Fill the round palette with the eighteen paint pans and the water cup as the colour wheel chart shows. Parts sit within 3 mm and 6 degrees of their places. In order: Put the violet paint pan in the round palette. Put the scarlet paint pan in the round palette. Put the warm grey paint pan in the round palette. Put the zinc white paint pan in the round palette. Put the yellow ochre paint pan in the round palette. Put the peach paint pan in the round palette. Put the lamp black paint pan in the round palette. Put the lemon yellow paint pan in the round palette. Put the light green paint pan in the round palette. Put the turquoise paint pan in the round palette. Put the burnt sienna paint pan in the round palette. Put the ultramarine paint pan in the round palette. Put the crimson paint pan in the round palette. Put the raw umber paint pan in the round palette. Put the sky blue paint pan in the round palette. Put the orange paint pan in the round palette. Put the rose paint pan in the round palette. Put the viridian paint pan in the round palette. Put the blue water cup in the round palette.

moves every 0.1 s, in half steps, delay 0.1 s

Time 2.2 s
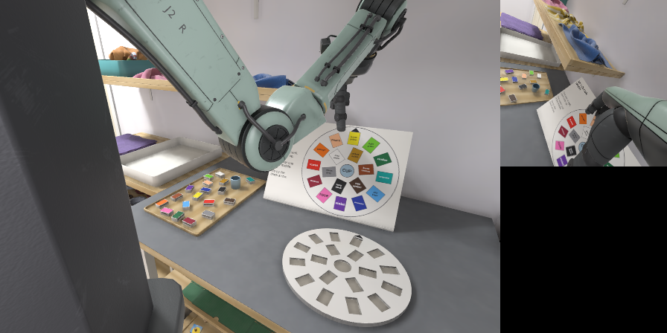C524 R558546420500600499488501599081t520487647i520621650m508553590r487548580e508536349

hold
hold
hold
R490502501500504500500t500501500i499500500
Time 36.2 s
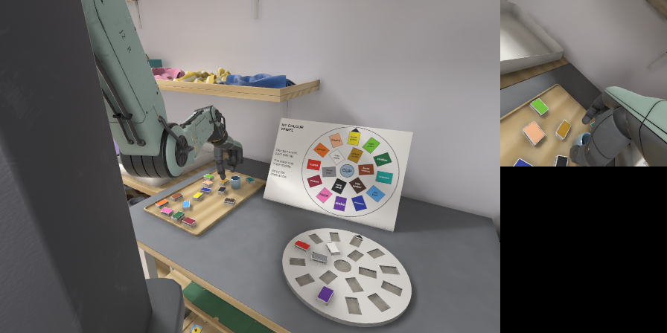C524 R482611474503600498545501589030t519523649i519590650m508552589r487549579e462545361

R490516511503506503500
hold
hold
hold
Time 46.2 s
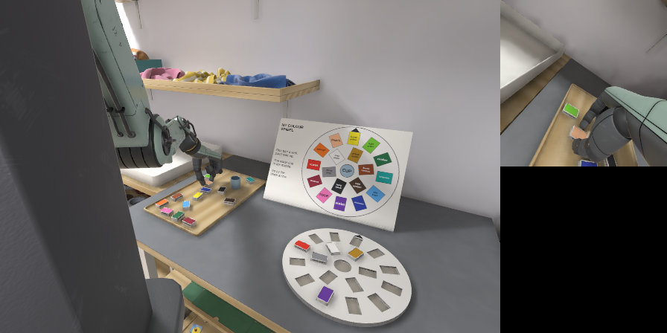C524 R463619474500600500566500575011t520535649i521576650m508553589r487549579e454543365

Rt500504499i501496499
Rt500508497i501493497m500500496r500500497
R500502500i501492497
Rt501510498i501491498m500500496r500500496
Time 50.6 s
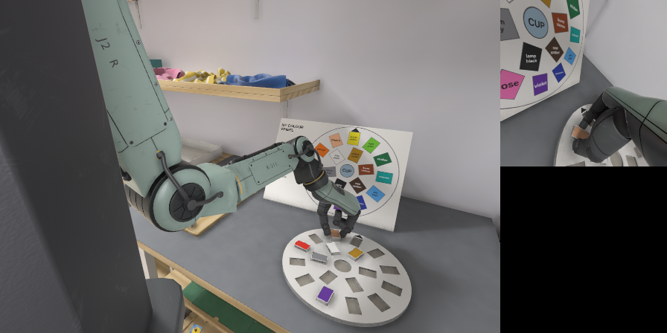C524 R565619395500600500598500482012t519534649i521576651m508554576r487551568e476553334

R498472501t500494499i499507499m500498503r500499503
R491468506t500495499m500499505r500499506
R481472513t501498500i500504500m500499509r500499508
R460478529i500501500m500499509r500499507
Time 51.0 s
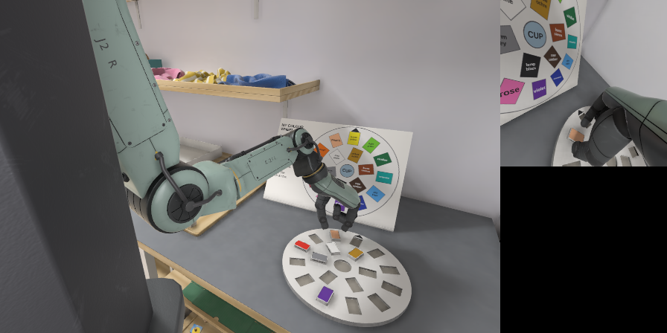C524 R563613396500600500598500482020t519529648i520583650m508553579r487550572e475553334

R436482548m500498505r500499506
R418488564i500499500m499499504r500499504
R405492571m499500503
R398496575
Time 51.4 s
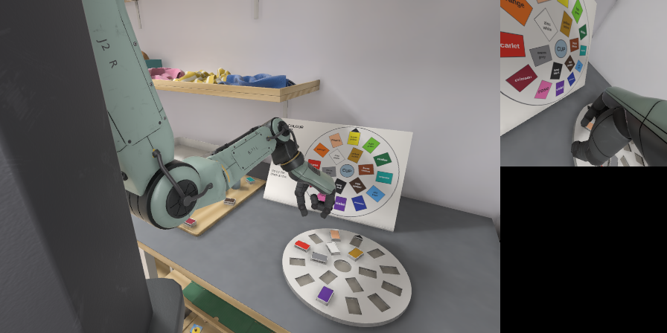C524 R548610407501600500598499482018t520530649i520583650m508551587r487549579e472553336

R398498575m500501502
R398500575501498502500m500501501
R398500577
R398502577
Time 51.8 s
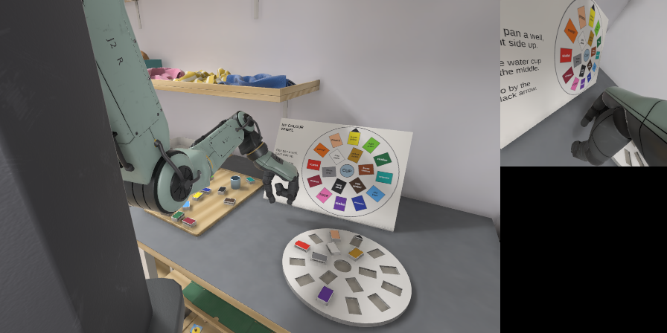C524 R526609424501600500598499482019t520530649i520583650m508552589r487549579e468552342

R398502577
R397504577
R398508575
R400514575
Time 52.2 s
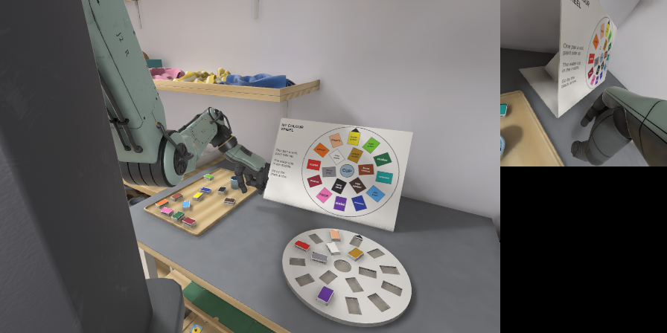C524 R504610441501600500598499482019t520530649i520583650m508552589r487549579e463548355

R400518575
R412518567
R428516555
R451512534
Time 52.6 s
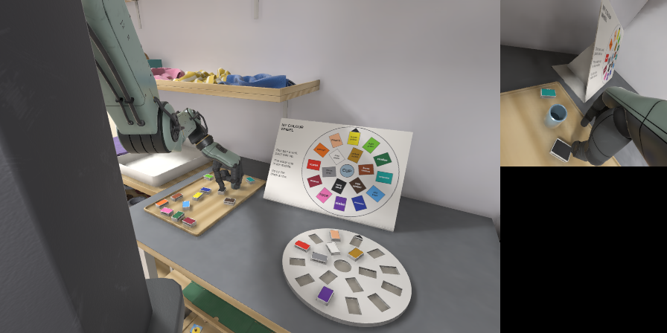C524 R484614456501600499598499482019t520530649i520583650m508552589r487549579e456539372

R474508517502498501500
R491504506
R499500502
R501498502501500502500
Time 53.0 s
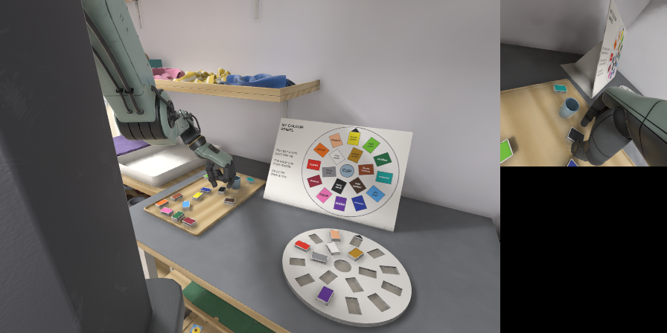C524 R478616460501600500599499483019t520530649i520583650m508552589r487549579e453534379

R500500500
R500502500t500502500i500497500
R500516500t500505500i501494500
R500526500500498500500i501493500
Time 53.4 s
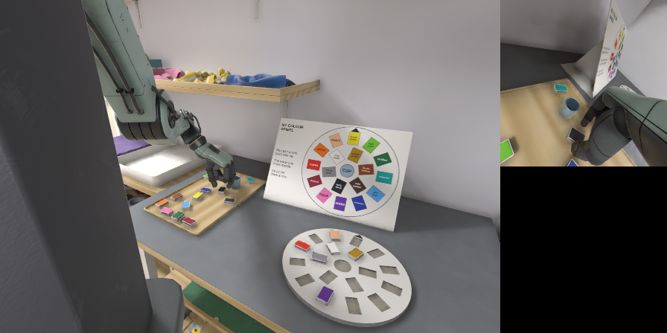C524 R478616460500600500599500483017t520531649i520582650m508552589r487549579e453534379

R500520500t499505500i500493500
R500508500t499504500i500494500
R500502500t500501500
Rt501503499i501495498m500500499
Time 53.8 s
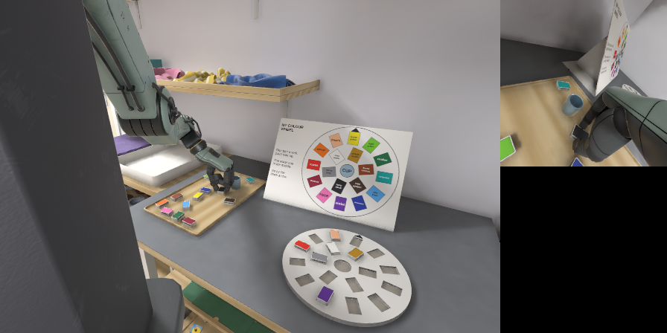C524 R478620460500600500599500484010t519535649i521575651m508552589r487549579e453532380

Rt501507498i501492497m500500496r500500497
Rt501508498r500500496
Rt501509498i501492498m500500496
R500498500m500500496r500500497
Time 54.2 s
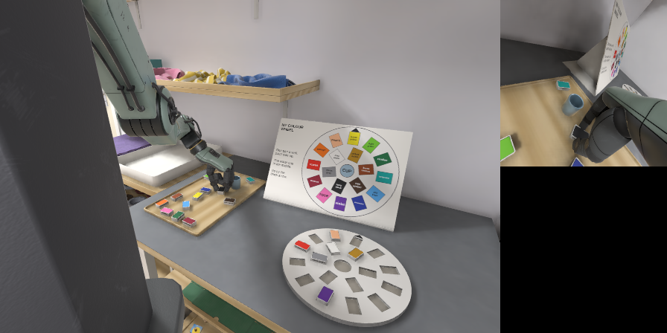C524 R478620460500600500599500484009t520535649i521574650m508552586r487549576e453532380

R500486500m500500496r500500497
R501470498m500500496r500500497
R506462490500502500500m500500496r500501497
R514462482500504500500m500500496r500501497
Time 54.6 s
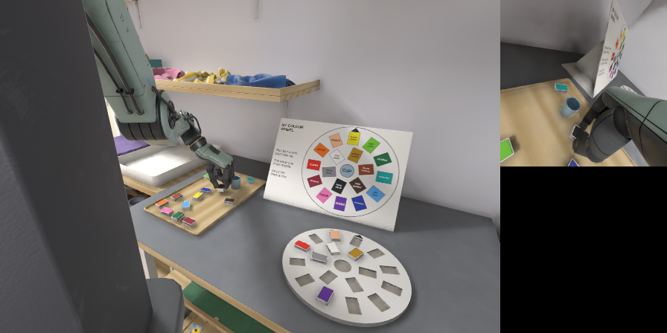C524 R478616460500600500599500484009t520535649i521574650m508553581r487549573e453534378

R532466458498510501500
R549470435498514501500m500501497r500501497
R564476414500518500500
R573484402500522500500
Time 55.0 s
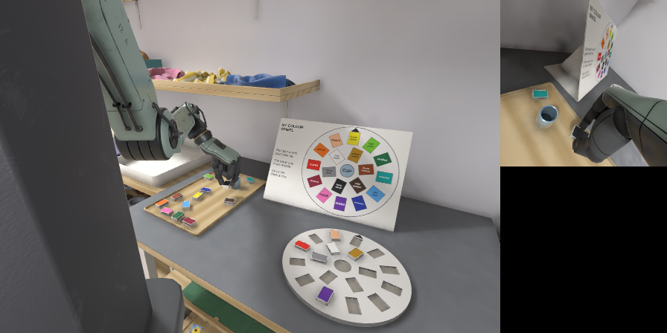C524 R486608449499600500597501476009t520535649i521574650m508553577r487550569e456541369

R575492395498524501500r499502499
R577498394498524499500
R578502396498524499500
R577502394498524499500
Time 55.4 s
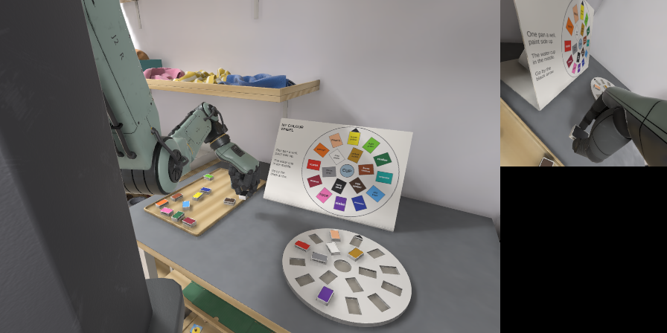C524 R503606426499600501591501459009t520535649i521574650m508554576r486552568e462549351

R577500394499524498500
R575500395499522498500
R576502397498522499500
R578506396498524499500
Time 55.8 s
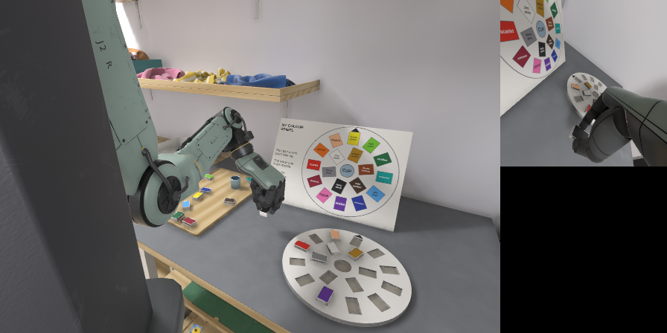C524 R519606403499600501583502444009t520535649i521574650m508554576r486552568e464554336

R578512396498524499500
R576520397498524499500
R575526395497524497500
R574526397499522496500
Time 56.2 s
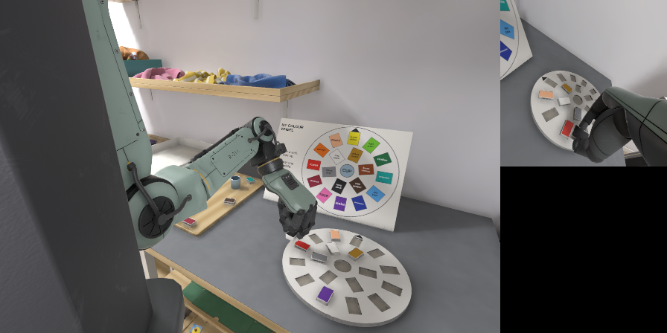C524 R535610380498600501572502430009t520535649i521574650m508554576r486552568e465555327

R566526408499520498500
R556524425498518499500
R538520448497512497500
R521514471497506497500
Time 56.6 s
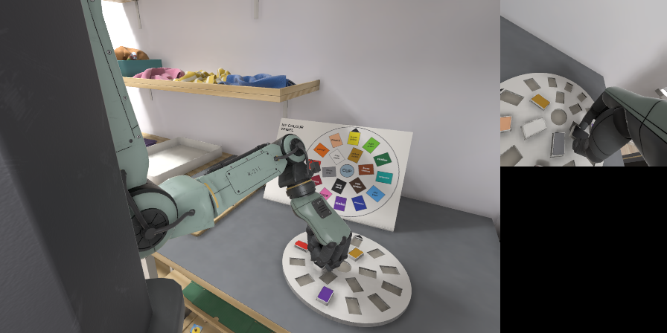C524 R549615362499600501561502421009t520535649i521574650m508554576r486552568e466555323

R509508487
hold
hold
hold
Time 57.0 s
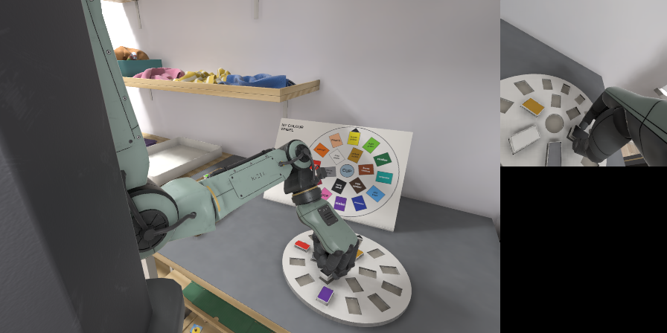C524 R550616359499600500560500420009t520535649i521574650m508554576r486552568e466555323

R500506500500502500500t500504499i500496499
R500514500500504500500t500501500i500499500
R500512500t500499500i500501500
R500506500t500499500
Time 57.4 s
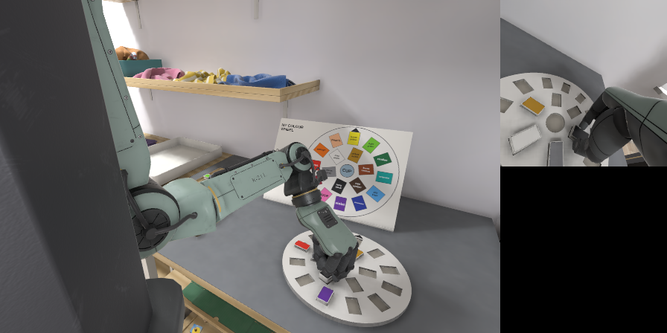C524 R550618359500600500559500419011t519534649i521574650m508554576r486552568e466555323

Rt500499500i500501500
R500498500t500499500i500501500
R500484500t500495500i499505500m500500501r500500501
R501472502i499507500m500499506r500498505
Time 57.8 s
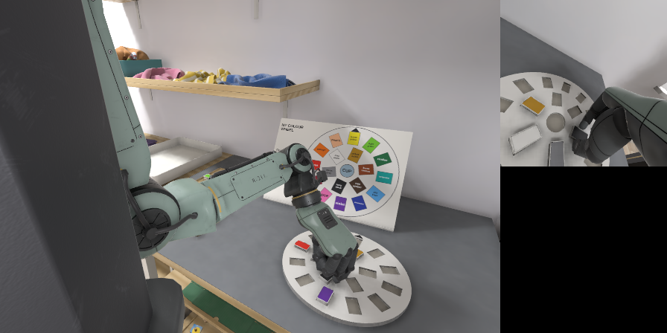C524 R550618359500600500559500419013t519533649i521576650m508554576r486552568e466555323

R493474506t500497500m500499505r500499506
R483482513m500499509r500499506
R464482528501496498500r501499506
R445480548503492497500m500500506r501498505
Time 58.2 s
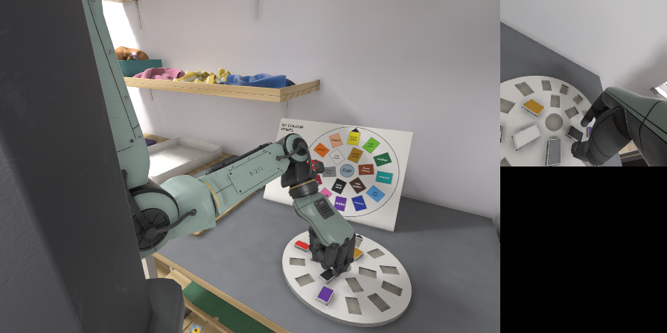C524 R548613361500600500559500419019t519529649i520583651m508552584r486551575e466555323

R429480567503488497500r501498504
R420482581503484497500m500501503r500499502
R419486590504482499500
R420490594502482499500m500500501
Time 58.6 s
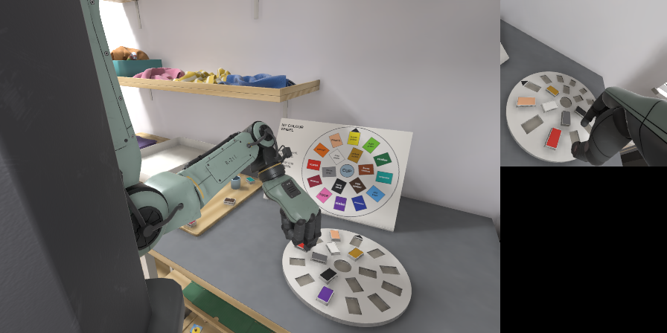C524 R532608377504600502567499426020t519529649i520583651m508552589r487548579e462556322

R422494595502482501500
R422498595502480501500
R423500597502480501500
R423502597502480501500
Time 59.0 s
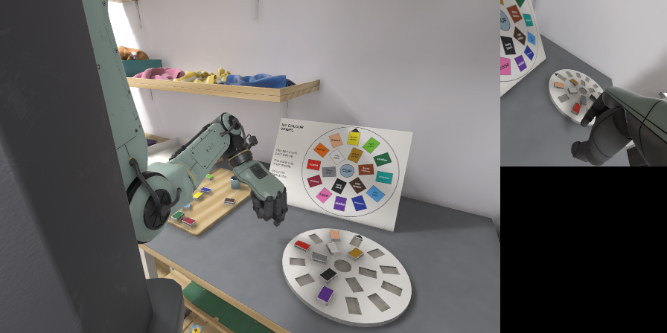C524 R516607398505600504577498436020t519529649i520583651m508552589r487549579e462555329

R423504597503480503500
R420506596501480504500
R419510592499482504500
R416512589499484502500
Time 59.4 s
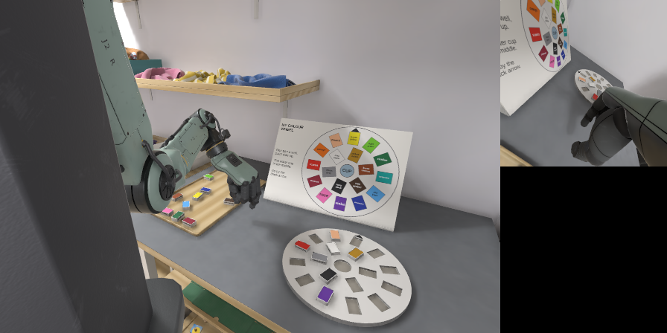C524 R498608419504600504585499448020t519529649i520583651m508552589r487549579e461552342

R411514584499486502500
R406516581499486504500
R402516574499488504500
R400516566499492504500
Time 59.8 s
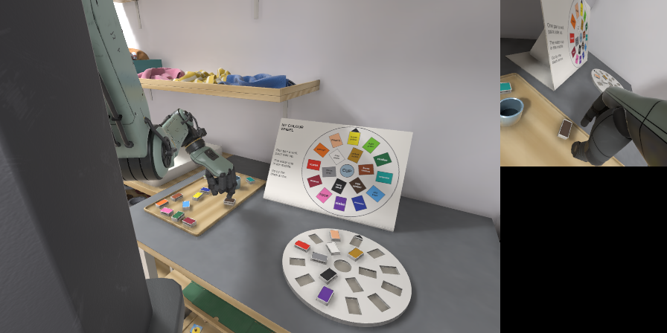C524 R479612437502600503590499457020t519529649i520583651m508552589r487549579e455547358

R407516554497496505500
R422512540497498503500
R447508525499498502500
R470504512
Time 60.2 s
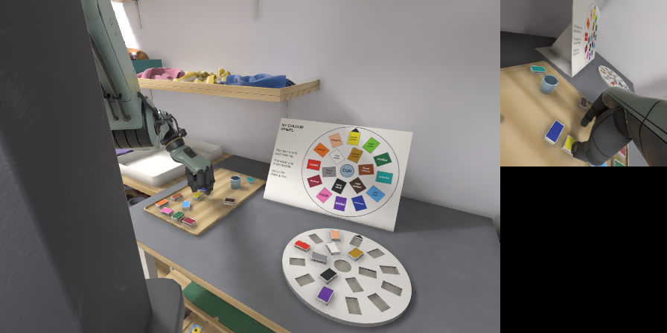C524 R460615448501600500591499460020t519529649i520583650m508552589r487549579e447537374

R488502503
hold
hold
hold
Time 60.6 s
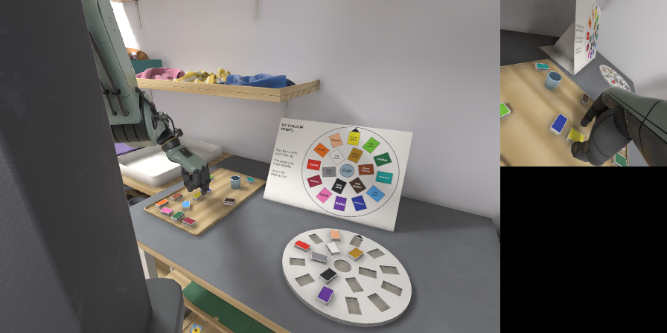C524 R458615449501600500592500460020t519529649i520583650m508552589r487549579e445534377

R501516502t500503500i500496500
R501530502499498502500t500506500i500493500
R501522502t500506500i501493500
R501508502t500505500i501493500
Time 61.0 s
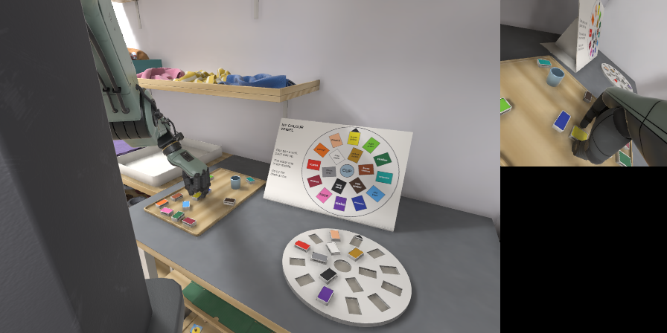C524 R458620449499600499592500460013t519533649i520578651m508552589r487549579e445533378

Rt500505500i501493500
Rt500502499i500497499
Rt501505498i501494498m500500498r500500499
Rt501509497i501492497m500500496r500500496
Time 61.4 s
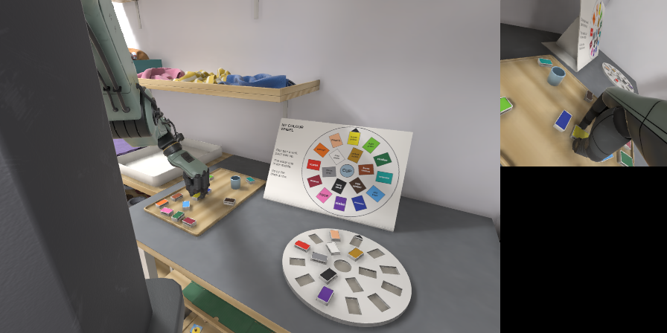C524 R458620449499600500592501461010t519535649i521575651m508552589r487549579e445533379

hold
R500496500i501492498m500500496r500500496
R499484498m500500496r500500497
R501470498m500500496r500500497
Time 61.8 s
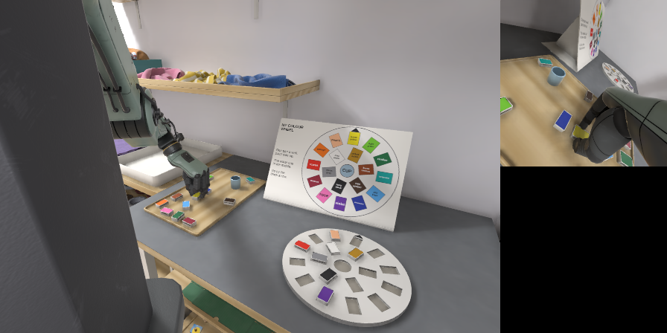C524 R458619449499600500592501461009t519536648i521574650m508552585r487549575e445533379

R509464495m500500496r500501497
R520464490
R544468480500502500500m500500496r500501497
R570472467499506498500
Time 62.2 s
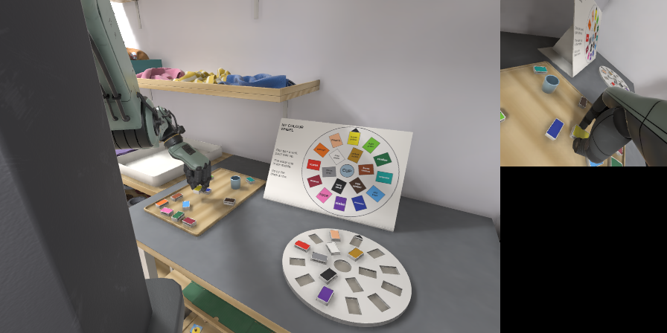C524 R461611448499600500592501461009t519536648i521574650m508553580r487550571e446537374

R594476456499506498500m500501497r500501497
R608482448500506500500
R614490445500508500500
R614496445499508498500m500501499r500501499
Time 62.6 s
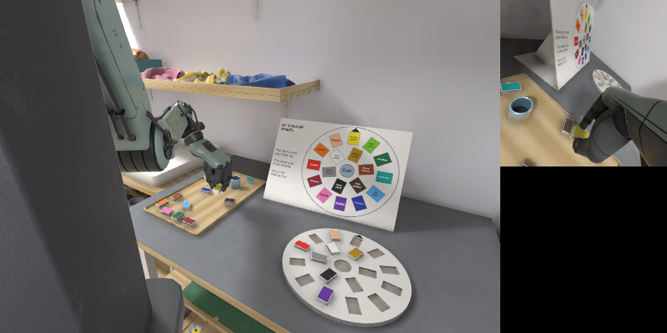C524 R481607437499600500590501456009t519536648i521574650m508554577r487551568e455544363

R614500445499508498500
R614502445499508498500
R615500444499508498500
R615500444499508498500
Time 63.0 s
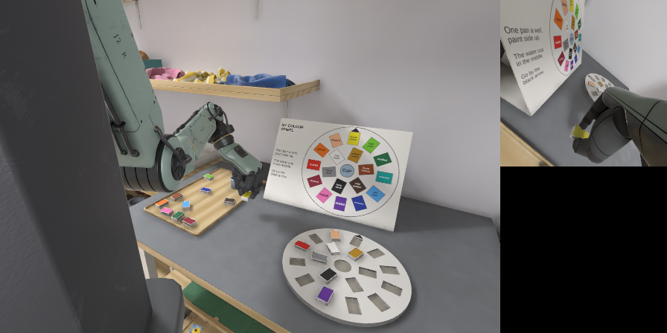C524 R506606425499600501587501451010t519536648i521574650m508554576r487551567e463549352

R614500445499508498500
R614502445499506496500
R614506447499506496500
R614510447499508498500
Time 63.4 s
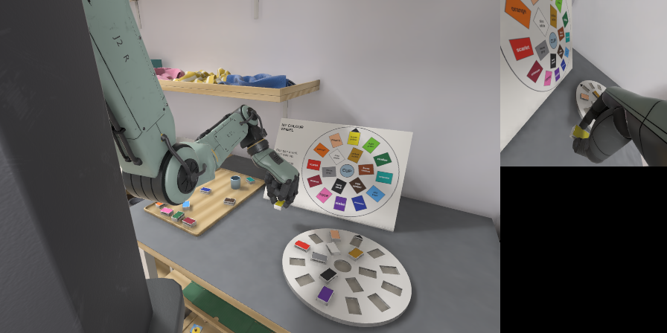C524 R531607413499600500585501447010t519536648i521574650m508554576r487551567e470550346

R615514444499508498500
R615520444499508498500
R614524445499508498500
R610524448501506496500
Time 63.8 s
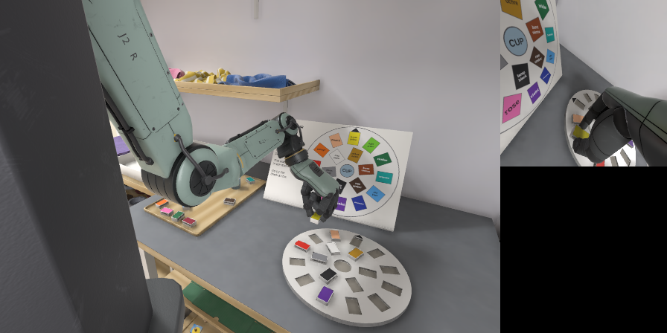C524 R556610400498600500581502442009t519536648i521574650m508554576r487551567e478550345

R597524453501506496500
R581522462499506498500
R555516475
R531510485
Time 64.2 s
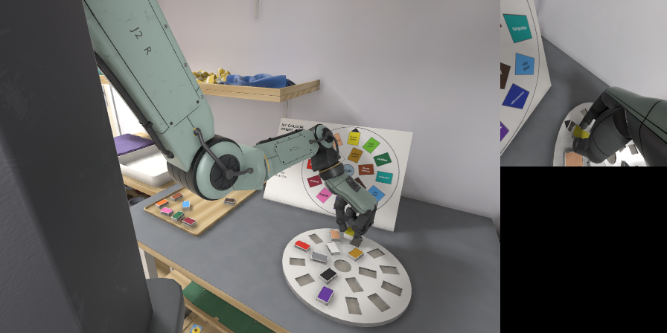C524 R575615391498600500579501438009t520536648i521574650m508554576r487551567e488547346

hold
R502500499
R500500500499502498500
hold
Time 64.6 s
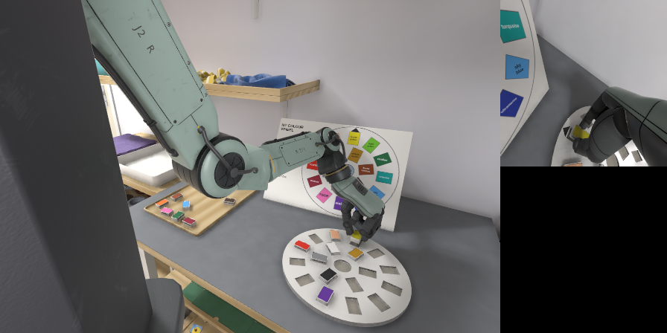C524 R577616390499600500579501438009t519536648i521574650m508554576r487551567e490546346

hold
R500508500t500506499i501493498
R500514500t500502500i500498500
R501512502t500499500i500501500
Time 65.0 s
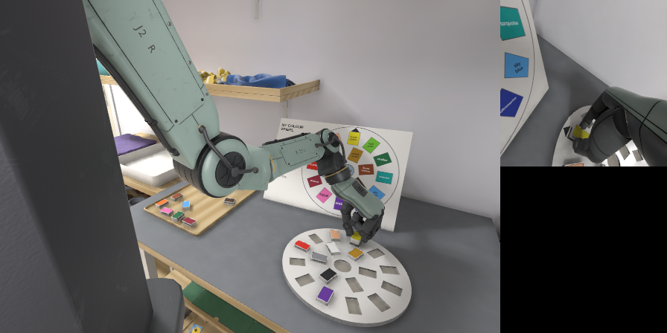C524 R578618390499600500578500438010t519536648i521574650m508554576r487551567e490546346

R502506501
Rt500499500i500501500
R500498500t500499500i500501500
R498486501t500497500i499503500
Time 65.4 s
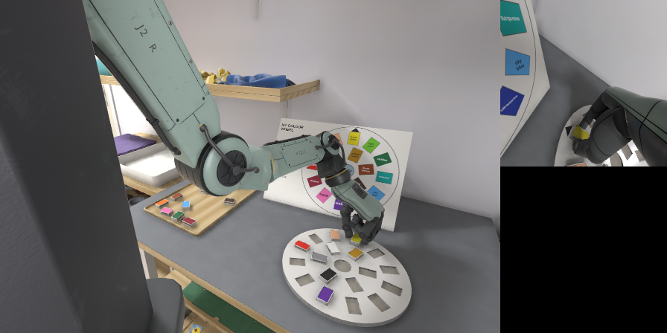C524 R578619390500600500578500438012t519534649i521576651m508554576r487551567e491545347

R498470501500498500500t500494500i499507500m500498503r500499503
R491456506500496500500t500495500i499506499m500499504r500497507
R481448513500494500500t501498500m500499509r500497508
R459450532500484500500m499501506r500498507
